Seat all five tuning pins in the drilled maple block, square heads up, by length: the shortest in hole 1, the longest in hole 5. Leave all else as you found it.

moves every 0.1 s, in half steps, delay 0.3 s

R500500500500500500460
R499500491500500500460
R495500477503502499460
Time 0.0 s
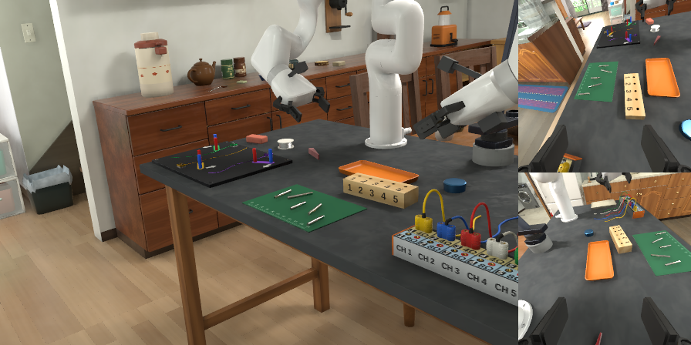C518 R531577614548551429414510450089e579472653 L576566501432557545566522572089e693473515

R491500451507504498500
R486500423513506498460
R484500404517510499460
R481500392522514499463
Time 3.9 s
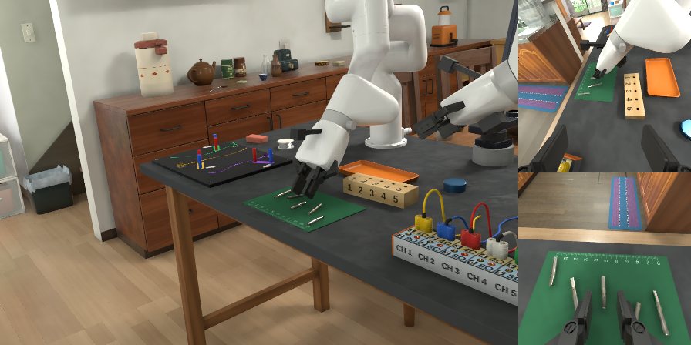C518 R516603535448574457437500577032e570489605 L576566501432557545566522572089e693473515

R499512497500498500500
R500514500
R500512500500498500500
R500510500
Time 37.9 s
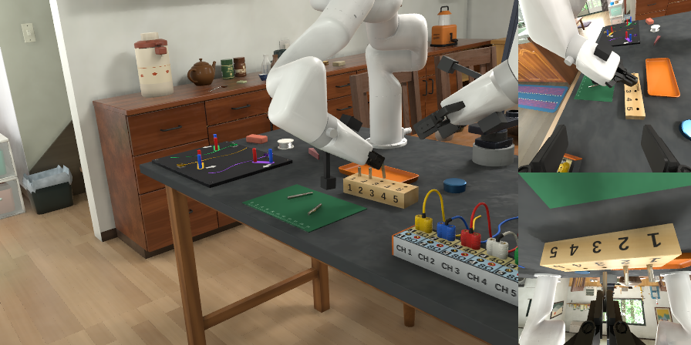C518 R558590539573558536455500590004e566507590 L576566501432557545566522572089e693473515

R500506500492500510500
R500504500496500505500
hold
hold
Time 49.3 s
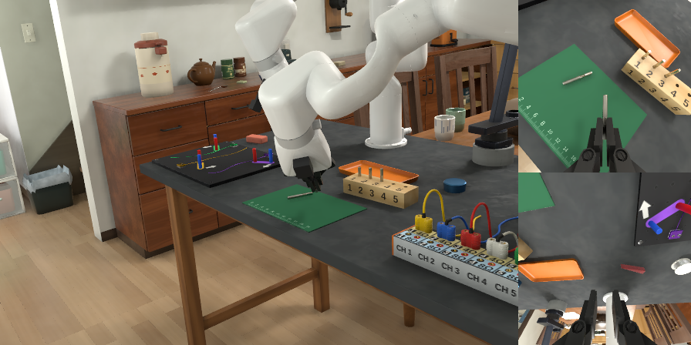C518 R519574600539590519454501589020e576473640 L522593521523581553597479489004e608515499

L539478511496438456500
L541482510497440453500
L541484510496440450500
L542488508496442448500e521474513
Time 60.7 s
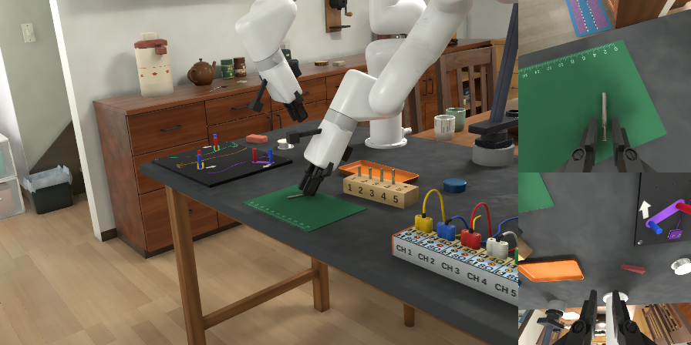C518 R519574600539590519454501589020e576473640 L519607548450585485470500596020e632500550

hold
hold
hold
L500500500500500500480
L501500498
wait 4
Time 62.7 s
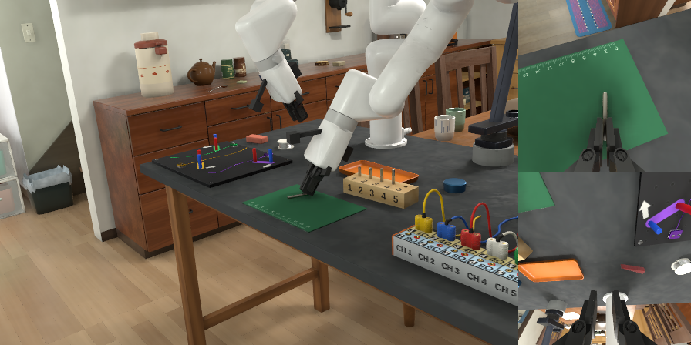C518 R519574600539590519454501589020e576473640 L520606548451586485470500595004e632500550

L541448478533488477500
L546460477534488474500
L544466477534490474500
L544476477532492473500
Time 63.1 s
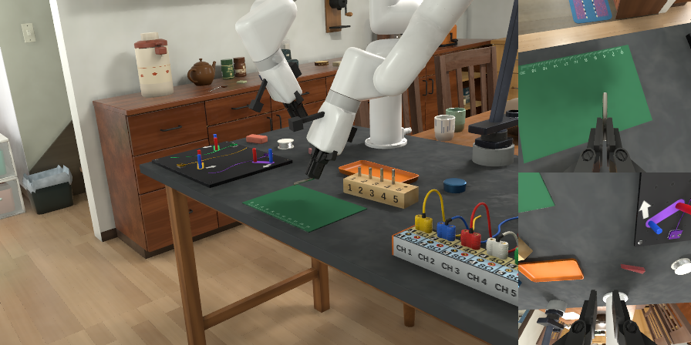C518 R519574600539590519454501589020e576473640 L524595545459591496463488592004e636489537

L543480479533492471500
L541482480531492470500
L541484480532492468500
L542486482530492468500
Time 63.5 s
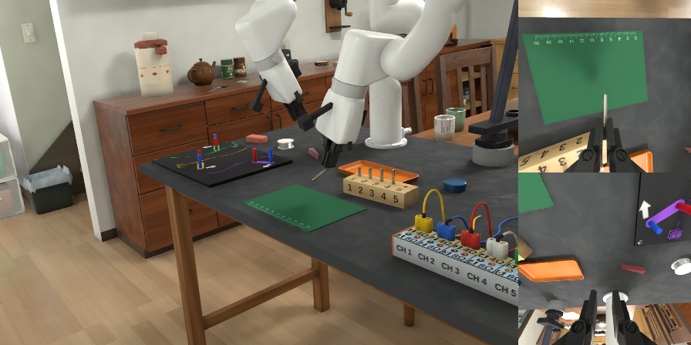C518 R519574600539590519454501589020e576473640 L533588540475596514453475585005e640482525

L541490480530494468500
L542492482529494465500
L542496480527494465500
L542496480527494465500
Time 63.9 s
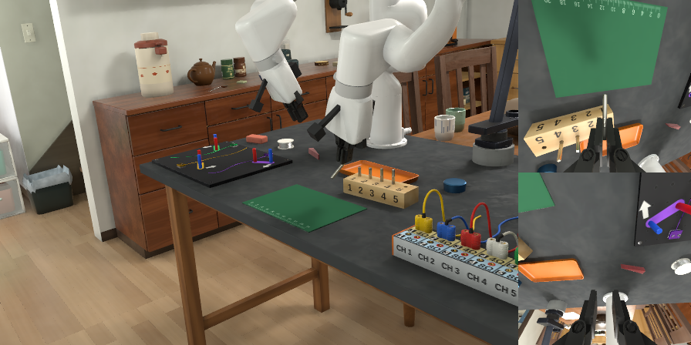C518 R519574600539590519454501589020e576473640 L541585536493594532443470576005e640480519

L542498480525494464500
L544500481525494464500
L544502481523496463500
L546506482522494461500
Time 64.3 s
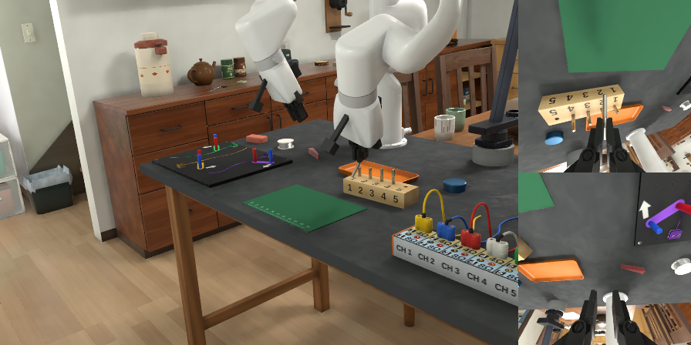C518 R519574600539590519454501589020e576473640 L549584532512587548433471568005e636482515

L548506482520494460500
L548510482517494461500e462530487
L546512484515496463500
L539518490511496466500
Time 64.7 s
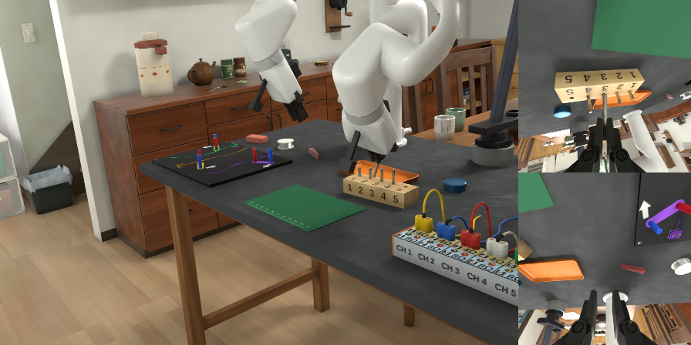C518 R519574600539590519454501589020e576473640 L558584528529573561424479561005e630486511

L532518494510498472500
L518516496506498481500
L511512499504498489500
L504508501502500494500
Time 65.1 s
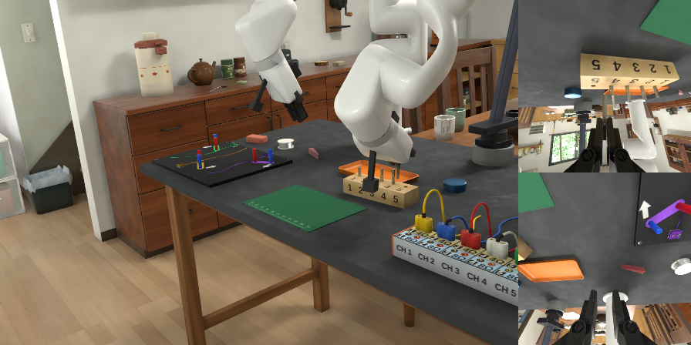C518 R519574600539590519454501589020e576473640 L567586525543558569418493557005e624492508

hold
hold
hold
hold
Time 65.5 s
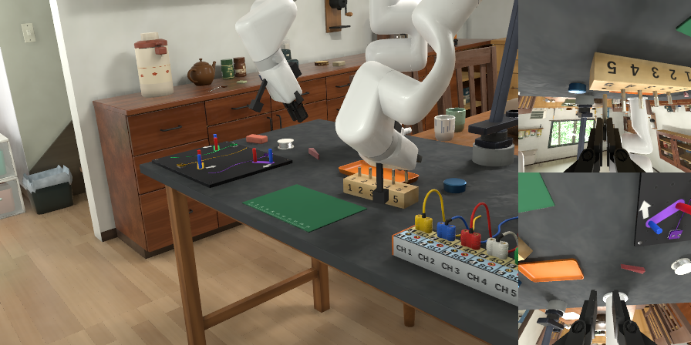C518 R519574600539590519454501589020e576473640 L570589525548551571417500556004e621495507

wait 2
L500494500493498502500
L500490500487498506500
L498490499482500511500
L501498498477500511500
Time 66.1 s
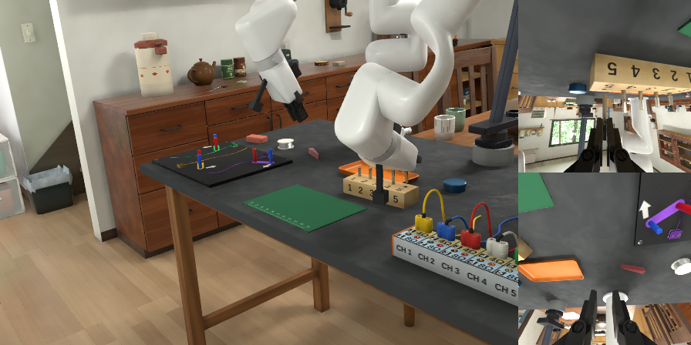C518 R519574600539590519454501589020e576473640 L570589525548551571417500556004e620495507

L500500500480498510500
L500502500487498508500
L500504500494500504500
L500502500
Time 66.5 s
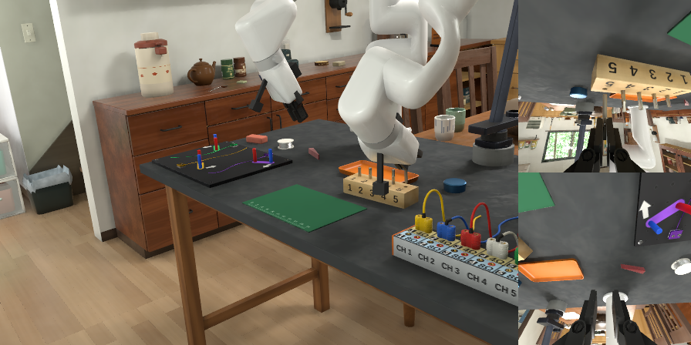C518 R519574600539590519454501589020e576473640 L569588525544563564417501555004e625490509

hold
L500500500
hold
hold
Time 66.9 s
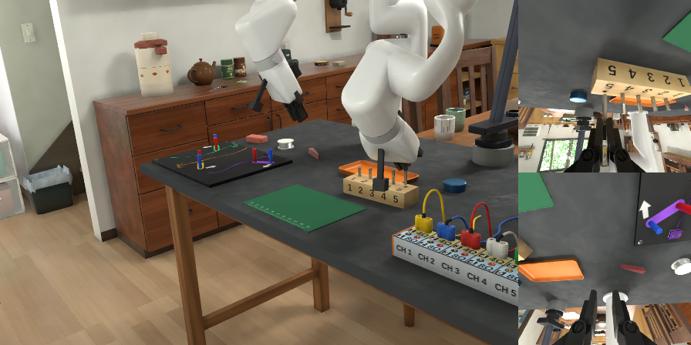C518 R519574600539590519454501589020e576473640 L569588525541567562416501555004e628488511

hold
L500502500
L500506500
L502508501
L502508501
L500510500
L500512500
L500512500
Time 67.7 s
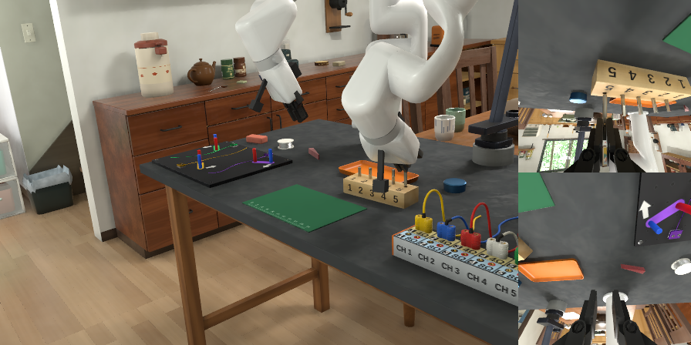C518 R519574600539590519454501589020e576473640 L570589525542567562416501555004e628488511

L500510500
L500512500
L500512500
L500512500
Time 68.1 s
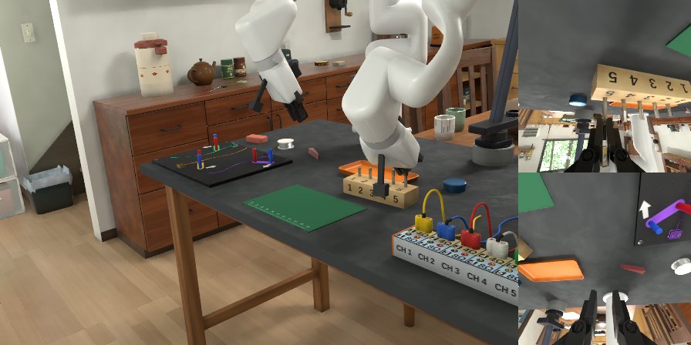C518 R519574600539590519454501589020e576473640 L570591525541567562416501555004e627489511

L500512500
L500512500
L500512500
L500510500
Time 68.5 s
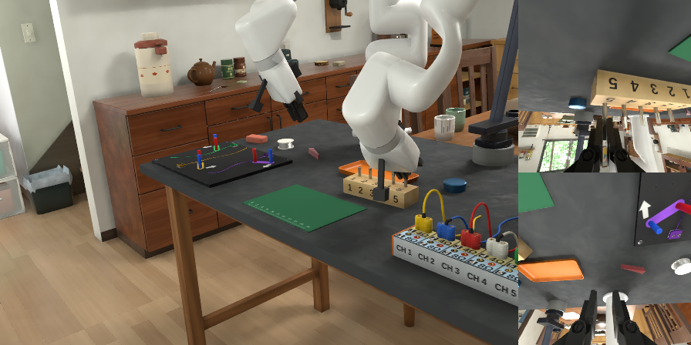C518 R519574600539590519454501589020e576473640 L570593525541567562416501555004e626489511

L500508500
L500506500
L500500500
hold
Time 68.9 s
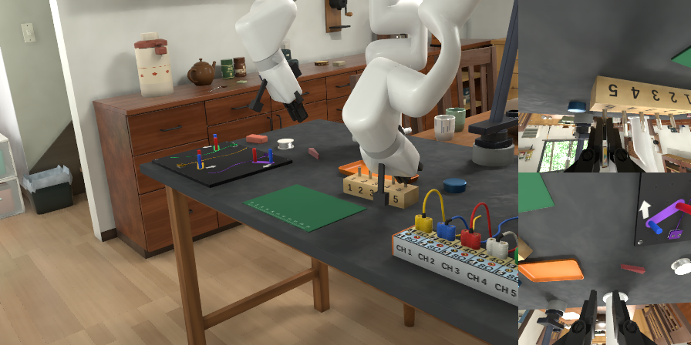C518 R519574600539590519454501589020e576473640 L570596525542567562416501555004e625490511

hold
hold
hold
hold
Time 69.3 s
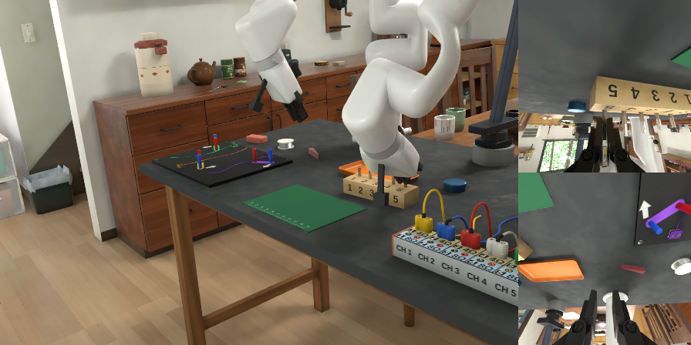C518 R519574600539590519454501589020e576473640 L569596525542567562416501555004e625490511

L500500500500500500514
hold
hold
hold
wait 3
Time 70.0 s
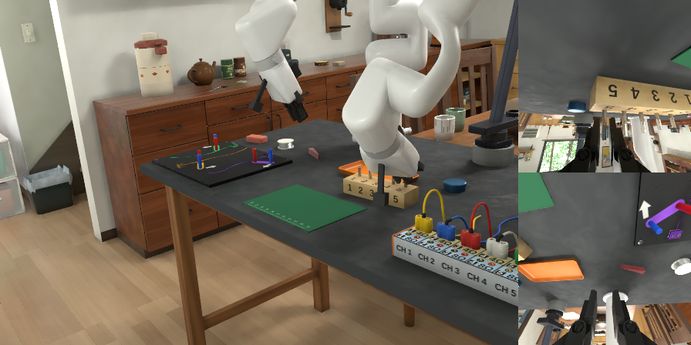C518 R519574600539590519454501589020e576473640 L569596525541567562416501555016e625490511

hold
L499490496497500501500
L496480492495500503500
L490458486489500507500
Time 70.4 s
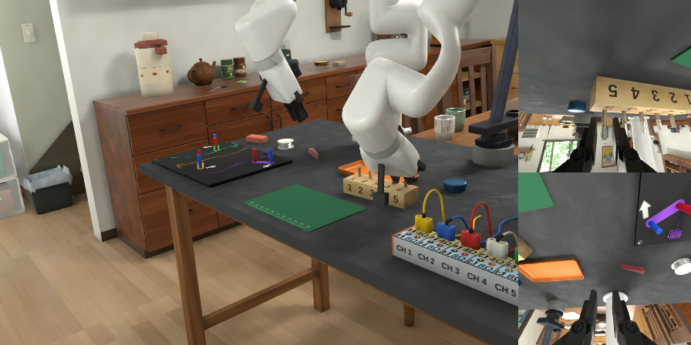C518 R519574600539590519454501589020e576473640 L569596525542567562416501555020e625490511

L487444481484500509500
L482430477480500515500
L487430477478500514500
L491436484479502512500
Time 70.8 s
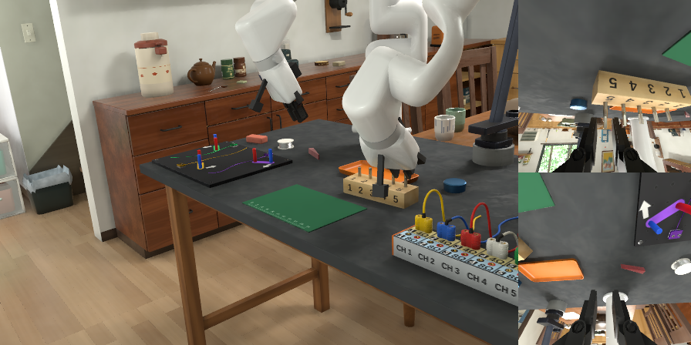C518 R519574600539590519454501589020e576473640 L569590523540571559416501555020e628488511

L493446489484502509500
L497464497490500505500
L499478497495500503500
L500490500
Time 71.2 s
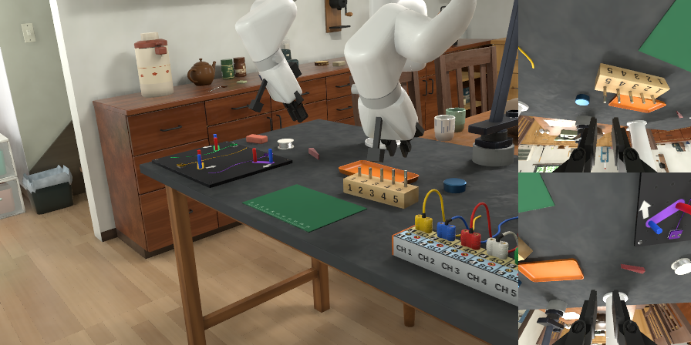C518 R519574600539590519454501589020e576473640 L566577519532582548416501555020e638481511

L500496500
hold
hold
hold
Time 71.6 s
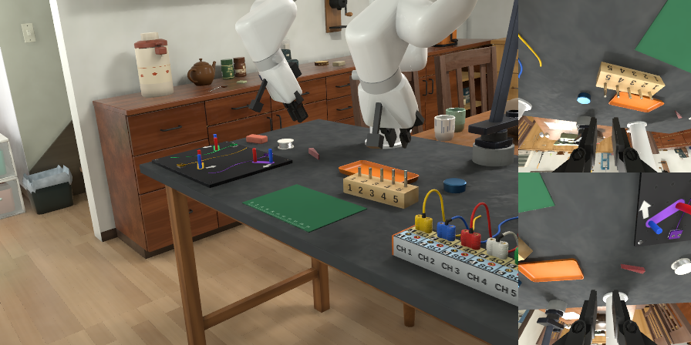C518 R519574600539590519454501589020e576473640 L566573519531584545416501555020e642479511

hold
hold
hold
hold
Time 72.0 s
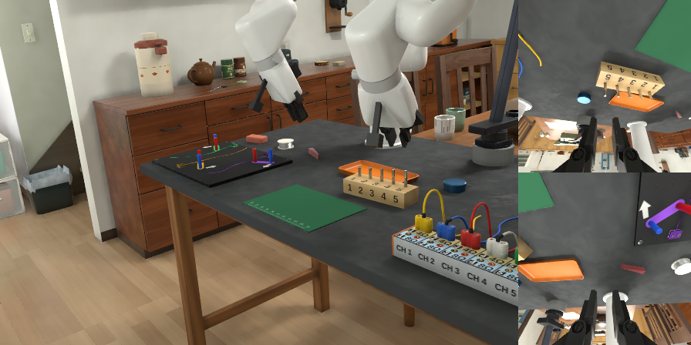C518 R519574600539590519454501589020e576473640 L565573519531584545416501555020e642479511

hold
hold
hold
hold
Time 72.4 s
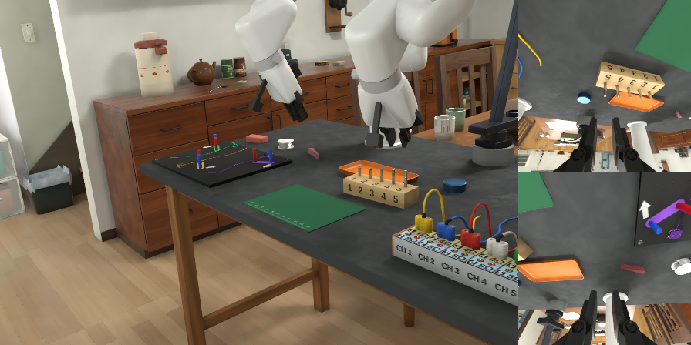C518 R519574600539590519454501589020e576473640 L565573519531584545416501555020e642479511

done
